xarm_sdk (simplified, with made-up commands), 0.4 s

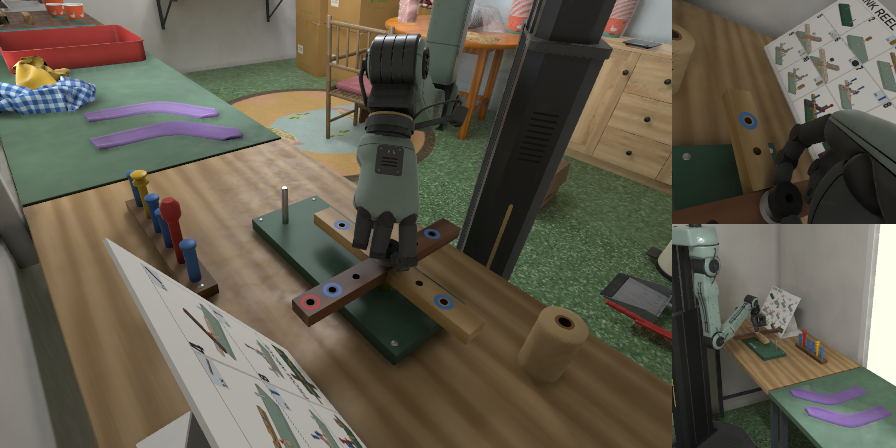R 77 437 88, 3 -1 -100, -23 97 -2, 8, tips 12 37 129, 34 75 131, 8 53 84, -14 50 75. Base. Camera 24 869 448, 23 -77 -59, -94 -32 5
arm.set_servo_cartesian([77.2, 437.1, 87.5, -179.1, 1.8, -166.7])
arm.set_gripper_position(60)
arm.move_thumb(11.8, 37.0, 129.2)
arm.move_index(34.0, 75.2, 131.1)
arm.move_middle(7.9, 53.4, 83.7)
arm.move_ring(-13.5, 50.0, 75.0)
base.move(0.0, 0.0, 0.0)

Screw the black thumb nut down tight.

arm.set_servo_cartesian([77.1, 436.8, 87.3, -179.1, 1.9, -166.7])
arm.set_gripper_position(0)
arm.move_thumb(25.0, 43.0, 125.6)
arm.move_index(24.6, 68.8, 127.5)
arm.move_middle(7.9, 53.4, 83.8)
arm.move_ring(-13.5, 50.0, 75.1)
base.move(0.1, 0.0, 0.0)
